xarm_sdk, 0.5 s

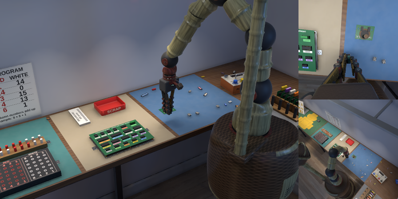R 461 48 79, 1 -1 -100, -13 -99 0, 14. Base. Camera -520 1213 990, 60 -63 -49, -73 -69 -1
arm.set_servo_cartesian([461.2, 48.2, 78.6, 179.7, -0.6, -7.5])
arm.set_gripper_position(91)
base.move(0.0, 0.0, 0.0)

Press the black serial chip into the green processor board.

arm.set_servo_cartesian([479.6, 161.2, 84.9, 180.0, -0.2, 32.8])
arm.set_gripper_position(0)
